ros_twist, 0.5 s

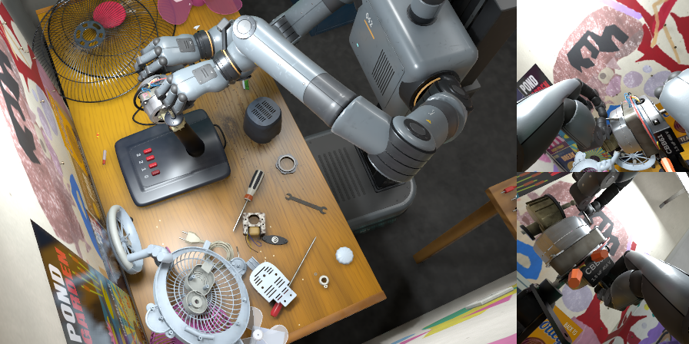R 678 -88 393, 84 -8 -54, 54 18 82, 0, tips 15 45 121, 24 50 124, 6 49 121, -14 43 56. L 641 37 446, 51 3 -86, -83 -22 -51, 0, tips 17 -39 107, 24 -51 108, 6 -44 65, -13 -41 58. Base. Camera 675 587 1384, -16 -35 -93, -94 33 4

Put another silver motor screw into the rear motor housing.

right_twist: {linear: {x: 0.000, y: 0.000, z: 0.000}, angular: {x: 0.00, y: 0.00, z: 0.00}}
right_gripper: {position: 0.000}
right_thumb: {thumb_x: 0.000, thumb_y: 0.000, thumb_z: 0.000}
right_index: {index_x: 0.000, index_y: 0.000, index_z: 0.000}
right_middle: {middle_x: 0.000, middle_y: 0.000, middle_z: 0.000}
right_ring: {ring_x: 0.000, ring_y: 0.000, ring_z: 0.000}
left_twist: {linear: {x: -0.001, y: -0.006, z: -0.002}, angular: {x: 0.00, y: 0.00, z: -0.01}}
left_gripper: {position: 0.000}
left_thumb: {thumb_x: 0.000, thumb_y: 0.000, thumb_z: 0.000}
left_index: {index_x: 0.000, index_y: 0.000, index_z: 0.000}
left_middle: {middle_x: 0.000, middle_y: 0.000, middle_z: 0.000}
left_ring: {ring_x: 0.000, ring_y: 0.000, ring_z: 0.000}
cmd_vel: {linear: {x: 0.000, y: 0.000}, angular: {z: 0.000}}
